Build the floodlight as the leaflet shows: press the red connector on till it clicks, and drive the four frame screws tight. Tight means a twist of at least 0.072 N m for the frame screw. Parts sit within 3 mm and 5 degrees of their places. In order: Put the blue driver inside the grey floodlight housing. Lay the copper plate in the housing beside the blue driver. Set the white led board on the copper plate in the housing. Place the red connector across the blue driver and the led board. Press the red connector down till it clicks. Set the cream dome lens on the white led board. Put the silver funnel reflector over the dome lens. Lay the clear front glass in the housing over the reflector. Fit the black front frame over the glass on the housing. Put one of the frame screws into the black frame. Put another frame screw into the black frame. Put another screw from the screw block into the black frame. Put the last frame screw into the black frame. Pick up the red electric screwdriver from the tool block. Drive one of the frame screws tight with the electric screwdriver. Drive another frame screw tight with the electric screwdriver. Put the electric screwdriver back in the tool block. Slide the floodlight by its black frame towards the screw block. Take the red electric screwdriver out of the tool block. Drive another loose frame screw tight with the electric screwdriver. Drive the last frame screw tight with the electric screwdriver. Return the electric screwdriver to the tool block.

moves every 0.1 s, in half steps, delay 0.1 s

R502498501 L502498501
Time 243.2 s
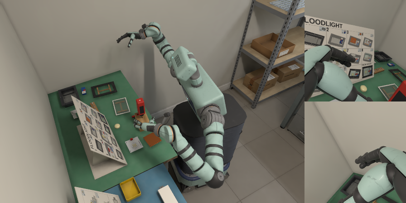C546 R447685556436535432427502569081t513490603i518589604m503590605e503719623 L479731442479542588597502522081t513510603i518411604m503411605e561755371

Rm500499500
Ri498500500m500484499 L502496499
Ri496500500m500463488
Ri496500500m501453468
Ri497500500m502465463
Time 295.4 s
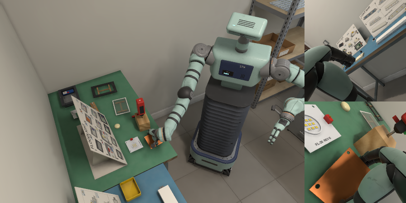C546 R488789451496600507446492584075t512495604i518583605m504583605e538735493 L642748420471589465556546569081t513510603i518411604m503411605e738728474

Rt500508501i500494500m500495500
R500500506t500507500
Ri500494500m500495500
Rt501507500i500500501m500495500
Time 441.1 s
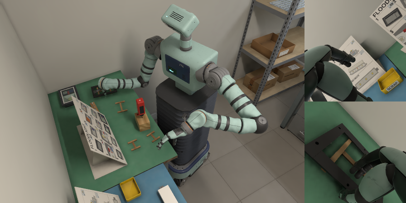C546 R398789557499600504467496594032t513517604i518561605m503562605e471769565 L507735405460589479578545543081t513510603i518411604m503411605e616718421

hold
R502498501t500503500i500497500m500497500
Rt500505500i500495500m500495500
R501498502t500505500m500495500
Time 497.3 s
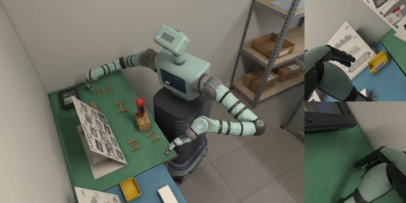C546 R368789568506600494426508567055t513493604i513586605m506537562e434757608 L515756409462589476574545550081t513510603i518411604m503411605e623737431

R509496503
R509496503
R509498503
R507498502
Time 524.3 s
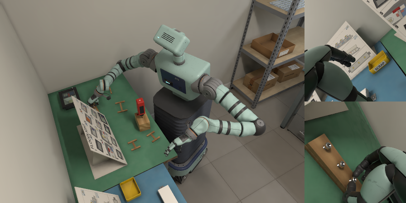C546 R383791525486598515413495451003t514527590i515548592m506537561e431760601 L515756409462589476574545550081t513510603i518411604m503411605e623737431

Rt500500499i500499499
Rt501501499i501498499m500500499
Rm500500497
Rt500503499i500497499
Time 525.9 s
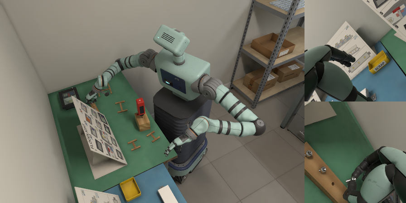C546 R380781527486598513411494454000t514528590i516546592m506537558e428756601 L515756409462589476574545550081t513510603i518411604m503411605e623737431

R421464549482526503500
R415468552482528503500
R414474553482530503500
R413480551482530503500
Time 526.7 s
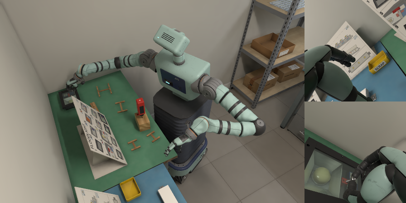C546 R343770547487599491401486497000t514528590i516546592m506537558e425752600 L515756409462589476574545550081t513510603i518411604m503411605e623737431

R414502549483530499500
R425516543485526500500
R441528534488520502500
R468534520495512504500
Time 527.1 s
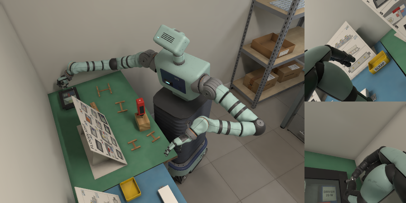C546 R324772557486597480402490520000t514528590i516546592m506537558e419749592 L515756409462589476574545550081t513510603i518411604m503411605e623737431

R492534507
R501520502
R502504501
hold
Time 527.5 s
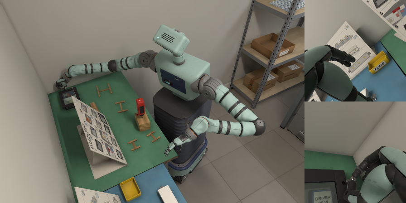C546 R319779560484596479404490525000t514528590i516546592m506537558e418750589 L515756409462589476574545550081t513510603i518411604m503411605e623737431

hold
hold
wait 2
R504496499
hold
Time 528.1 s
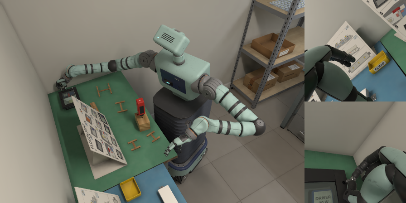C546 R319779560484596479404489525000t514528590i516546592m506537558e418750589 L515756409462589476574545550081t513510603i518411604m503411605e623737431

hold
hold
R501498502498500501500
R501502502496500501500
R501502502497502503500
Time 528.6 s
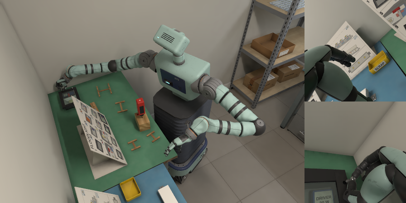C546 R319780560483596478404489525000t514528590i516546592m506537558e418750589 L515756409462589476574545550081t513510603i518411604m503411605e623737431

R502502499
hold
R502500499
R502500501
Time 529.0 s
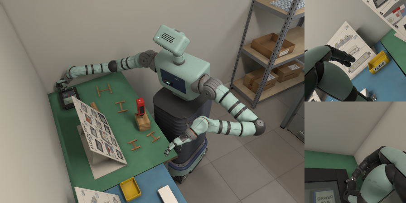C546 R319781559482596477404488526000t514528590i516546592m506537558e419751589 L515756409462589476574545550081t513510603i518411604m503411605e623737431

hold
R502498501
R502500501
hold
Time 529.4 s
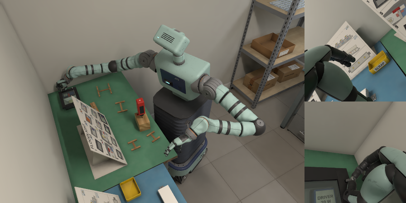C546 R319782560482596477404488526000t514528590i516546592m506537558e419751589 L515756409462589476574545550081t513510603i518411604m503411605e623737431

hold
R502496499
hold
hold
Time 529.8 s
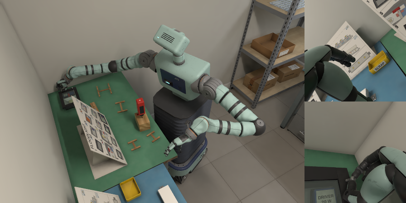C546 R319782559482596477404488526000t514528590i516546592m506537558e419751588 L515756409462589476574545550081t513510603i518411604m503411605e623737431

R502496499506500498500
R502494499514500498500
R501494498522500496500
R501494498525500494500
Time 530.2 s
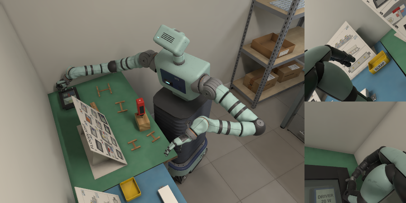C546 R319782559484597484404488525000t514528590i516546592m506537558e418751587 L515756409462589476574545550081t513510603i518411604m503411605e623737431

R501494498530500495500
R503494497532500495500
R503494497532500495500
R501494496530500495500
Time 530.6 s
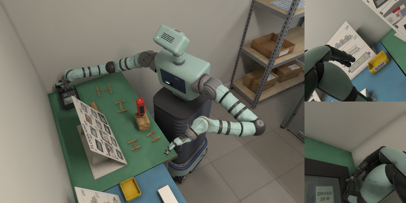C546 R319781559488599510403486522000t514528590i516546592m506537558e415748580 L515756409462589476574545550081t513510603i518411604m503411605e623737431

R501494496527500494500
R503496497524500495500
R503496497518500497500
R502496499514500498500
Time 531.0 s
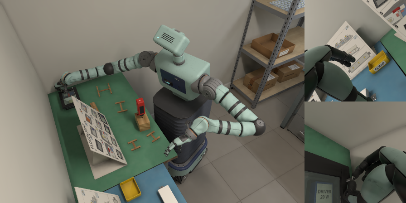C546 R319781559492596526403486519000t514528590i516546592m506537558e413746575 L515756409462589476574545550081t513510603i518411604m503411605e623737431

hold
R502500501
R502502501
R502502501
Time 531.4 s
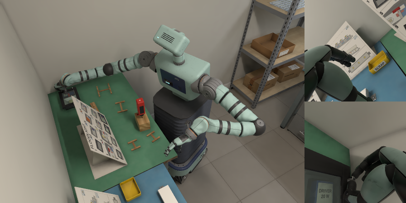C546 R319782559492595531403486519000t514528590i516546592m506537558e413746573 L515756409462589476574545550081t513510603i518411604m503411605e623737431

hold
Rt500501500
Ri500499500
Rt500499500i500501500
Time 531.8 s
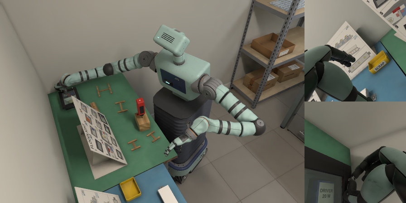C546 R319782559492595531403486519000t514529590i516546592m506537558e413746573 L515756409462589476574545550081t513510603i518411604m503411605e623737431

Rt500498500
Rt500497500i500502499
Rt500497500i499503499
Rt500494502i499506500m500500501
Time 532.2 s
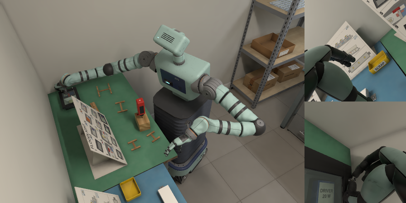C546 R319782559492595531403486519003t514527589i515548591m506537558e413746573 L515756409462589476574545550081t513510603i518411604m503411605e623737431

Rt500494501i499506500m500500502
Rt500494501m500500503
Rt501495501m500500503
hold
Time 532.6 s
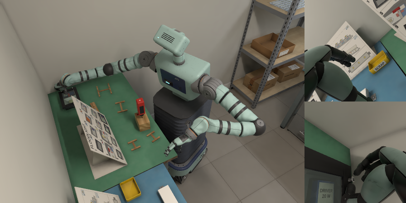C546 R319782559492595531403486519011t514522590i515554591m506537561e413746573 L515756409462589476574545550081t513510603i518411604m503411605e623737431

hold
R502490499t501498501m499500501
R502478499t501499501
R502464501t500502501
R510456499500498500500t500504500
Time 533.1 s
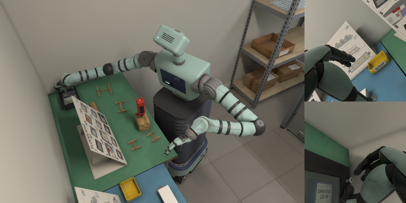C546 R319780559493595531403486519013t515520591i515555591m505537562e412745573 L515756409462589476574545550081t513510603i518411604m503411605e623737431

R537460483499490498500
R564470469498484499500t500503499
R584478458498478499500
R595484453497476497500t500501500e530534543
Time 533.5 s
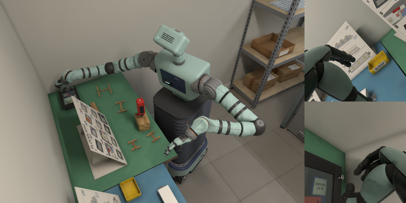C546 R326772555490595529402486512009t515524591i515555591m505537562e415748580 L515756409462589476574545550081t513510603i518411604m503411605e623737431

R596488452496476495500
R596490451496474495500
R598498450496474495500
R595506449496474493500
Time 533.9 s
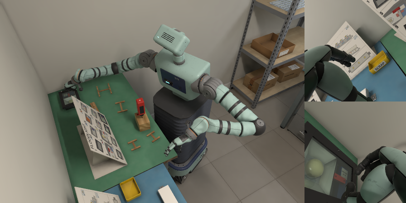C546 R349770543486596524401488490008t515525591i515555591m505537562e423758589 L515756409462589476574545550081t513510603i518411604m503411605e623737431

R593516447496474493500
R591526448496474493500e523528508
R587536449498472492500
R583542450498474492500
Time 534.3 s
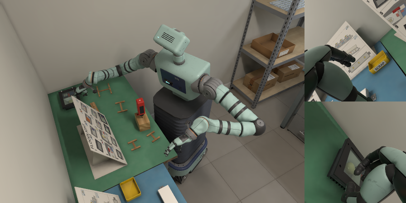C546 R367773532485597519404490473008t515525591i515555591m505537562e427763591 L515756409462589476574545550081t513510603i518411604m503411605e623737431

R576548452498476492500
R565546458498478494500
R551538468499482496500
R535526479497488497500
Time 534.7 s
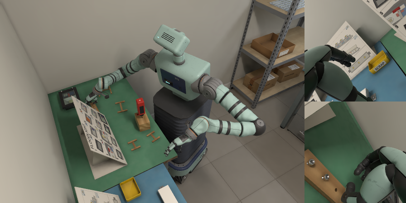C546 R383784522485598516411494456008t515525591i515555591m505537562e433769591 L515756409462589476574545550081t513510603i518411604m503411605e623737431

R518512490
R506502498499498498500
hold
hold
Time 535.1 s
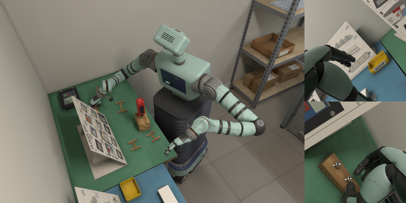C546 R388787519486598515413494451008t515525591i515555591m505537562e435771591 L515756409462589476574545550081t513510603i518411604m503411605e623737431

hold
hold
R501498502
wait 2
R496502499
R493508498
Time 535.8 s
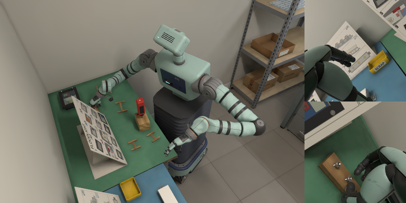C546 R388788519486598514413495451008t515525591i515555591m505537562e434771591 L515756409462589476574545550081t513510603i518411604m503411605e623737431

R496508499
R498506501
R501506502
R502504501
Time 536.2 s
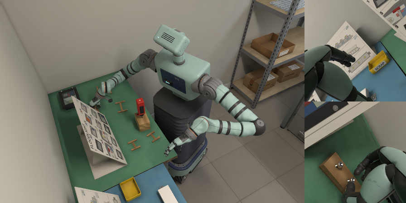C546 R386790518486598515413495451008t515525591i515555591m505537562e435771591 L515756409462589476574545550081t513510603i518411604m503411605e623737431

hold
R501500502
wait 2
Rt500503500i500495500
hold
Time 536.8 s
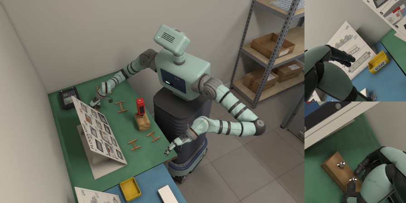C546 R387791518486598514413495451007t514525590i515554591m505537562e435771591 L515756409462589476574545550081t513510603i518411604m503411605e623737431

hold
Rt500502500i500495500
hold
Rt500502501i500496501
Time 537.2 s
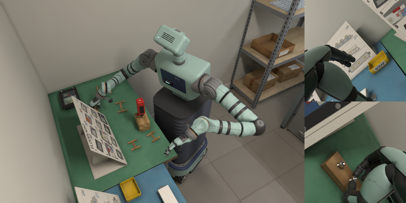C546 R387791518486598514413495451002t514528590i515549591m505536562e435771591 L515756409462589476574545550081t513510603i518411604m503411605e623737431

Rt500498500i500500501
Rt500500499i500499499m500500499
Rm500500498
Rt500502499i500497499m500500497
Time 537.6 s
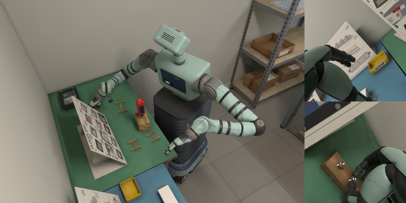C546 R387791518486598514413495451002t514528590i515548591m505536561e435771591 L515756409462589476574545550081t513510603i518411604m503411605e623737431

hold
Ri500498500m500500498
Rm500500498
R501496502
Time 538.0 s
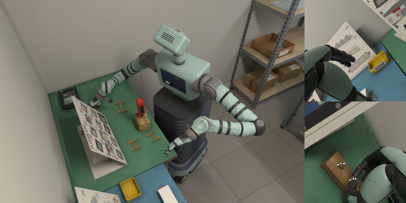C546 R387791518486598514413495451001t514528590i516547591m505537559e435771591 L515756409462589476574545550081t513510603i518411604m503411605e623737431

R501490502t501502500
R501484502
R502482501
R502476501
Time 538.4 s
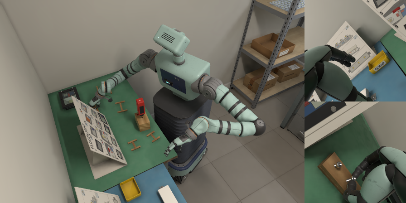C546 R387789518486598514413495451001t515529590i516547591m505536557e434771591 L515756409462589476574545550081t513510603i518411604m503411605e623737431

R500462500
R482452503496502499500
R454448505489504497500
R429450508482508495500
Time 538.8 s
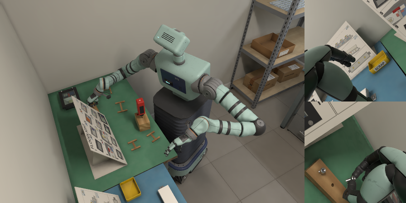C546 R383781519487598512413494452000t515529590i516547591m505536557e432769590 L515756409462589476574545550081t513510603i518411604m503411605e623737431

R411454510477510494500
R401462511475510495500
R397472512475510495500
R395482512475512495500
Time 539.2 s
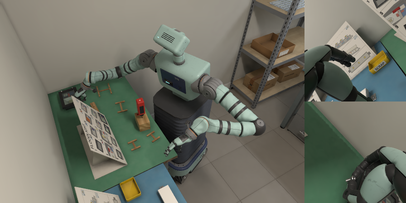C546 R363772520493600496409492460000t515529590i516547591m505536557e426763587 L515756409462589476574545550081t513510603i518411604m503411605e623737431

R395492512474512495500
R403506512475510495500
R417524510480510496500
R443536506487508498500
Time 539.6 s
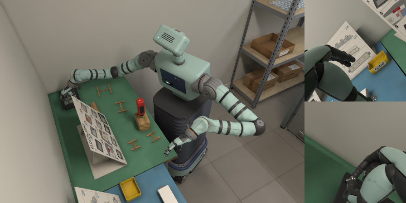C546 R341772522498598478406491469000t515529590i516547591m505536557e420759580 L515756409462589476574545550081t513510603i518411604m503411605e623737431

R476540503494504502500
R496530501
R502512501
hold
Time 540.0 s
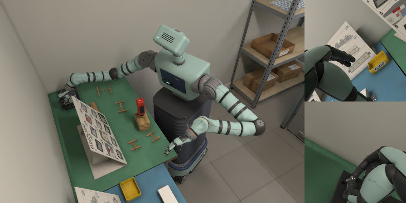C546 R335780522498597474405490471000t515529590i516547591m505536557e420759577 L515756409462589476574545550081t513510603i518411604m503411605e623737431

R502498501
hold
R502500501498500501500
R502502501494500500500
R504502501493500498500
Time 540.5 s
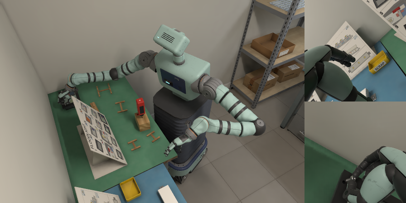C546 R336780522497596473405489472000t515529590i516547591m505536557e421760577 L515756409462589476574545550081t513510603i518411604m503411605e623737431

R504502501496500499500
R502500499
R502500499
hold
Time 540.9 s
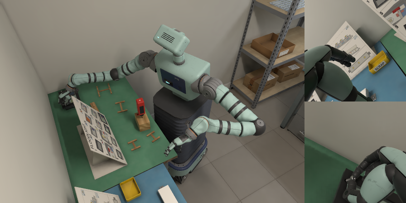C546 R336781522498595470405489472000t515529590i516547591m505536557e421761577 L515756409462589476574545550081t513510603i518411604m503411605e623737431

R501498502
R501498502
R502500501
Rt499502499i500498499
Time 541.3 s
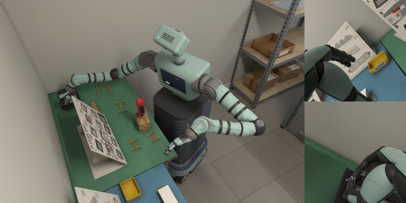C546 R336782522498595470405489472000t515529590i516547591m505536557e421761577 L515756409462589476574545550081t513510603i518411604m503411605e623737431

hold
hold
R502496499507500502500
R502494499516500504500
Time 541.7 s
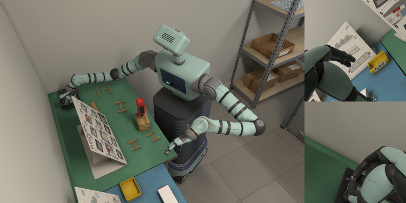C546 R336782522498595470405489472000t514529590i516547591m505536557e421761577 L515756409462589476574545550081t513510603i518411604m503411605e623737431

R504494499523500506500
R503494497529500506500
R505494496533500507500
R505494496533500507500
